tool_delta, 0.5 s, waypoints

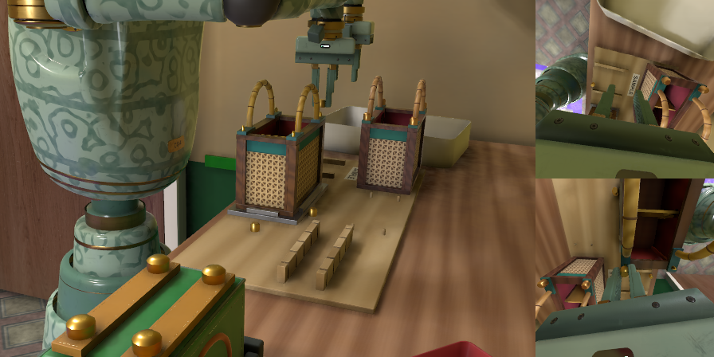R 113 212 1169, 0 100 0, -100 0 7, 14. L 180 190 1369, 0 100 0, 94 0 -33, 34. Base. Camera 406, 1 31 95, 100 -3 0

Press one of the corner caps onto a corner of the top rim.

R500501509500500501486 B500500500
